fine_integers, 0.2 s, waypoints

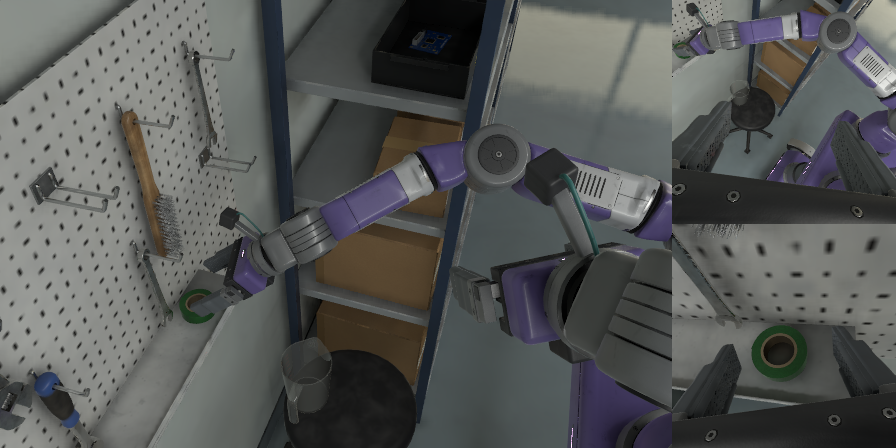R 763 16 1113, 77 20 -61, 25 -97 0, 86. L 306 202 1515, 30 -69 -65, -87 -48 10, 94. Camera 350 581 1912, 22 -68 -70, -95 -31 0
76253,1590,111315,-26996,-3356,-13316,8600,30628,20236,151492,21552,-12174,9073,9400

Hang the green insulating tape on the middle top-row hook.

77814,2828,108372,-27089,-3266,-13240,8600,30640,20251,151491,21550,-12171,9074,9400
